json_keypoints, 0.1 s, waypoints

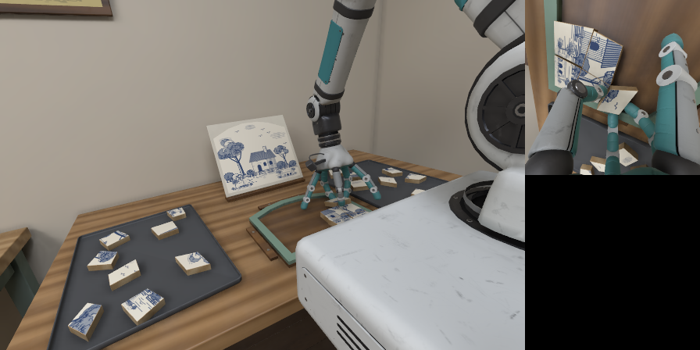R 463 -124 33, -24 -4 -97, 78 -60 -17, 38, tips 0 -27 147, 100 -32 140, 17 22 146, -14 21 146, -89 -29 145. Base. Camera -8 317 341, 86 -38 -34, -43 -90 -9
{"arm": {"points": [491.9, -118.9, 149.0, 440.8, -106.8, 37.4, 485.9, -141.3, 27.8], "thumb": [0.0, -26.7, 146.7], "index": [99.6, -32.3, 140.1], "middle": [17.2, 22.2, 146.3], "ring": [-14.4, 21.3, 146.3], "little": [-88.9, -28.9, 144.9]}, "base": [0.0, 0.0, 0.000]}

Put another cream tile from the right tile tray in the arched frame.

{"arm": {"points": [492.1, -119.2, 149.5, 438.4, -104.4, 38.4, 489.3, -142.4, 27.4], "thumb": [0.0, -30.7, 146.7], "index": [100.6, -32.3, 140.1], "middle": [19.0, 23.9, 146.3], "ring": [-17.3, 24.1, 146.3], "little": [-90.9, -29.9, 143.9]}, "base": [-0.3, -0.1, 0.000]}
